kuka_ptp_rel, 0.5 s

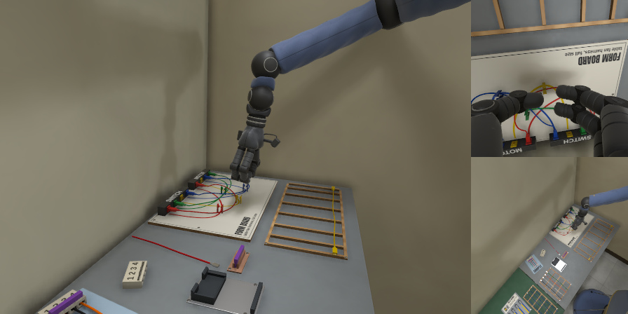R joints 79 82 -105 103 -56 -6 37, 593 -649 93, 14 7 -99, 33 94 12, 16, tips 0 -20 159, 15 19 160, -15 18 160. Torso joints 862. Base. Camera 538 330 446, 9 -96 -27, -99 -10 4

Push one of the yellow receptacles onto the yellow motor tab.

PTP_REL {A1 -4.10, A2 10.01, A3 0.91, A4 3.72, A5 1.01, A6 -1.92, A7 14.42}
GRIP(16.7)
